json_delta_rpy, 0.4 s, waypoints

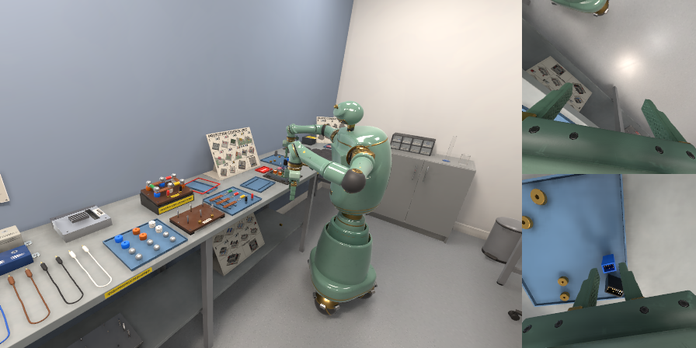R 415 -451 68, 0 0 -100, -90 43 0, 32. L 433 331 123, 1 0 -100, -1 100 0, 110. Base. Camera 535 1407 627, 4 -93 -37, -100 -7 7

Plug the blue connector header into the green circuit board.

{"right": {"position": {"x": 0.5, "y": 0.4, "z": -25.6}, "rotation": {"roll": 0.0, "pitch": 0.0, "yaw": 0.5}}, "base": {"forward": -0.1, "left": -0.1, "turn_left": 0.0}}
